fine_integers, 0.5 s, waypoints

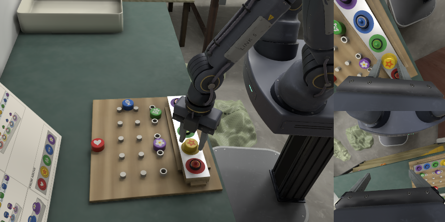R 312 -84 306, 0 0 -100, 0 100 0, 110. L 388 322 60, 0 0 -100, -89 45 0, 44. Base. Camera 491 890 679, -4 -74 -67, -100 -2 7
31213,-8447,30589,-12,-31395,11,11000,38805,32222,6014,-16471,26728,-49,4413,0,0,0

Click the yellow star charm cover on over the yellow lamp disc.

31204,-8458,30558,-13,-31392,20,11000,44925,31042,5865,-16265,26845,-52,4413,-22,-3,0
